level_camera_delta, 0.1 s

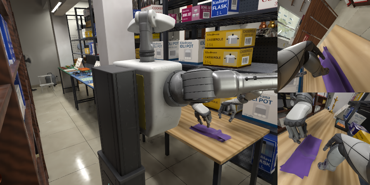R 522 500 1028, -22 97 -11, -50 -1 86, 32, tips 13 18 134, 16 84 136, 7 47 80, -11 44 72. L 386 527 1010, 28 95 16, -53 2 85, 21, tips 14 -25 134, 17 -76 136, 7 -47 80, -11 -44 71. Base. Camera 597, -2 28 96, 100 6 0

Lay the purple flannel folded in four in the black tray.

R506505486498500502501t500500500i500500500m500500499r500500499 L501505488499500501499t500500500i500500500m500500500r500500500 B500500500
